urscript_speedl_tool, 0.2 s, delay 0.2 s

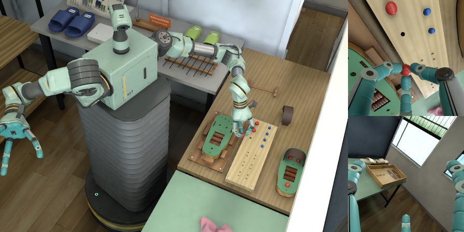R -444 927 649, 18 7 -98, -98 1 -18, 142, tips 0 -82 147, 71 41 147, -71 41 147. L 368 1362 1118, 19 94 -27, 90 -28 -33, 16, tips 0 16 146, 14 -8 146, -13 -8 146. Base. Camera 2268, 3 75 67, 100 -4 0

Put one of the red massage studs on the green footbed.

speedl(in_tool([0.000, 0.000, 0.000, 0.00, 0.00, 0.00]), a=5) # right
rq_move(0) # right
set_thumb([0.000, 0.000, 0.000]) # right
set_index([0.000, 0.000, 0.000]) # right
set_middle([0.000, 0.000, 0.000]) # right
speedl(in_tool([-0.135, -0.133, -0.009, 0.36, 0.14, -0.03]), a=5) # left
rq_move(253) # left
set_thumb([0.000, 0.000, 0.000]) # left
set_index([0.000, 0.000, 0.000]) # left
set_middle([0.000, 0.000, 0.000]) # left
set_base([0.000, 0.000, 0.00])
